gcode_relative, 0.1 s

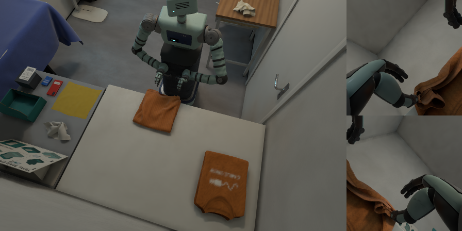R 434 -83 17, 98 3 -21, 21 0 98, 41, tips 12 12 104, 18 66 105, 4 66 105. L 436 88 17, 98 -5 -21, -21 1 -98, 40, tips 13 -13 104, 18 -66 105, 4 -66 105. Base. Camera 1233 270 1315, -40 -11 -91, -28 96 1

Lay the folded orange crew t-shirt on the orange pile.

T1 G91 G1 X0.0 Y0.0 Z0.0 A0.0 B0.0 C0.0 S41.1
T2 G91 G1 X0.0 Y0.0 Z0.0 A0.0 B0.0 C0.0 S40.2
